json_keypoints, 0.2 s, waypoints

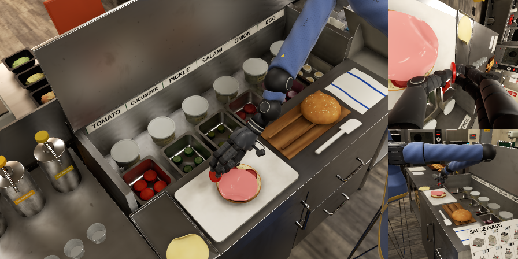R 671 -5 224, 42 65 -64, 33 54 77, 4, tips 0 -14 177, 15 13 178, -15 12 178. Base. Camera 379 702 1369, 30 -57 -77, -92 -39 -7
{"arm": {"points": [620.9, -82.5, 300.8, 667.4, -11.4, 215.2, 675.3, 1.5, 233.6], "thumb": [0.0, -13.7, 177.0], "index": [15.2, 13.0, 178.3], "middle": [-15.2, 12.2, 178.0]}, "base": [0.0, 0.0, 0.000]}

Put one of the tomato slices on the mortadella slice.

{"arm": {"points": [576.0, -95.4, 296.6, 615.6, -16.5, 214.7, 621.0, -5.4, 230.4], "thumb": [0.0, -10.6, 176.0], "index": [15.2, 10.8, 177.6], "middle": [-15.2, 11.1, 177.7]}}
